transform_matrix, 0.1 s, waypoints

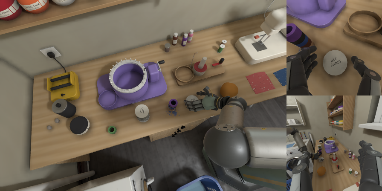R 518 -97 463, 30 95 -7, 95 -30 -1, 126, tips 0 -75 145, 23 74 147, 0 74 147, -23 74 147. L 431 420 49, 55 43 -71, 46 -87 -16, 92, tips 0 56 145, 23 -54 147, 0 -54 147, -23 -54 147. Camera 207 730 834, 39 -4 -92, -27 -96 -7
right matrix: 0.028 0.955 0.297 0.518 0.067 -0.298 0.952 -0.097 0.997 -0.007 -0.072 0.463; gripper: 0.126; thumb: 0.000 -0.075 0.145; index: 0.023 0.074 0.147; middle: 0.000 0.074 0.147; ring: -0.023 0.074 0.147
left matrix: 0.692 0.463 0.555 0.431 0.241 -0.872 0.427 0.420 0.681 -0.162 -0.714 0.049; gripper: 0.092; thumb: 0.000 0.056 0.145; index: 0.023 -0.054 0.147; middle: 0.000 -0.054 0.147; ring: -0.023 -0.054 0.147

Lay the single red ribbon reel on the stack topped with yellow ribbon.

right matrix: 0.026 0.955 0.297 0.517 0.066 -0.298 0.952 -0.097 0.997 -0.005 -0.071 0.463
left matrix: 0.693 0.461 0.554 0.433 0.242 -0.873 0.424 0.421 0.679 -0.160 -0.716 0.035; gripper: 0.093; index: 0.023 -0.054 0.146; middle: 0.000 -0.054 0.146; ring: -0.023 -0.054 0.146
